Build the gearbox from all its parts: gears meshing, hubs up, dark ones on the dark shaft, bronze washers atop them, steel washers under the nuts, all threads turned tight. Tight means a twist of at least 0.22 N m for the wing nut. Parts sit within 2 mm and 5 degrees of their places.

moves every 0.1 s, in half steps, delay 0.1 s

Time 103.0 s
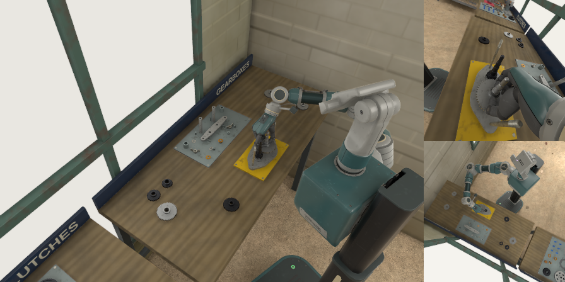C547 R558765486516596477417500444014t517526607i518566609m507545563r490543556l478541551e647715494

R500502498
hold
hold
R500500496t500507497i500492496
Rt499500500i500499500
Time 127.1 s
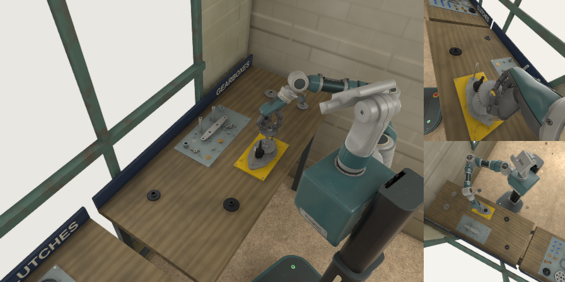C547 R559741487503597476401500486012t517528607i517565608m507545562r490542556l478542551e661702492

R500498498
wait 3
R497498494
hold
hold
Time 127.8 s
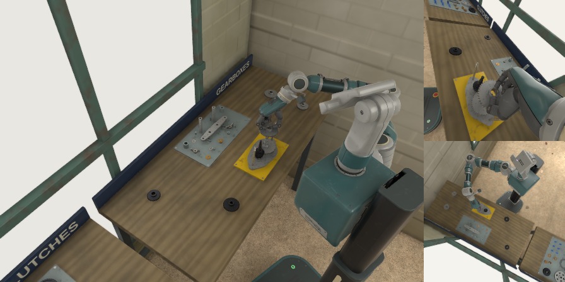C547 R558741487503597476401500486012t517528607i517565608m507545562r490542556l478542551e661702492

hold
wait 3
R498504498500492500500
R498512500500484500500
R498526500
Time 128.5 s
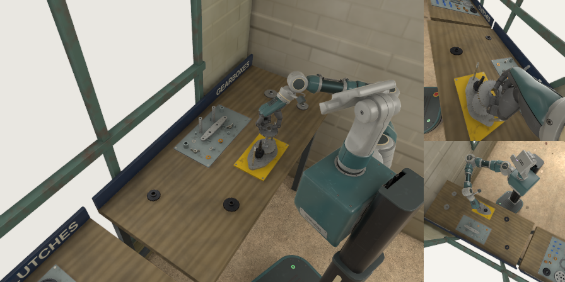C547 R558742487504597476401500483012t517528607i517565608m507545562r490542556l478542551e660702492

R498538498500494500500
R500548496
R500552496
R500548498
